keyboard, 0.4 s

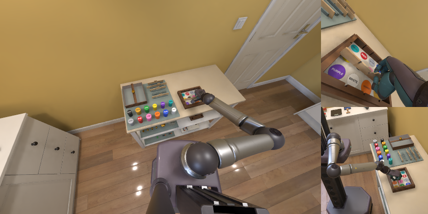R 325 781 572, 15 97 21, -21 -18 96, 0, tips 14 39 103, 19 53 109, 6 46 62, -10 43 56, -22 42 51. Base. Camera 813, 0 86 52, 100 0 0

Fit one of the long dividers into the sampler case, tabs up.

> d1 r15 w1 k1 l2
